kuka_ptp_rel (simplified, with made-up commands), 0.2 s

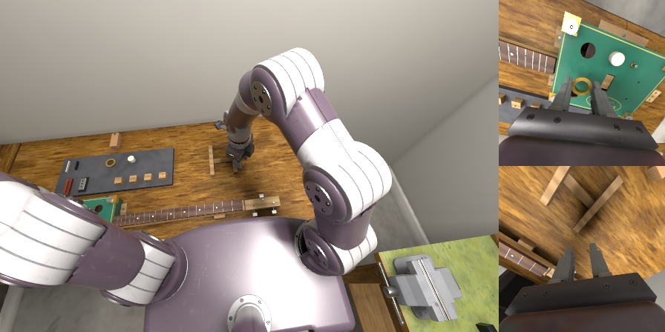R joints -25 23 34 96 0 28 152, 395 -31 108, 0 0 -100, 80 -60 0, 31. L joints 57 20 36 98 1 25 -50, 252 487 104, 0 0 -100, -14 99 0, 37. Torso joints 798. Base. Camera 6 -7 786, 47 -7 -88, -14 -99 0

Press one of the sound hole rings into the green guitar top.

R: PTP_REL {A1 0.02, A2 0.05, A3 -0.02, A4 -0.05, A5 0.01, A6 0.03, A7 -0.03}
L: PTP_REL {A1 4.21, A2 -2.59, A3 1.46, A4 3.42, A5 0.05, A6 -2.30, A7 -0.56}
L: GRIP(1.1)
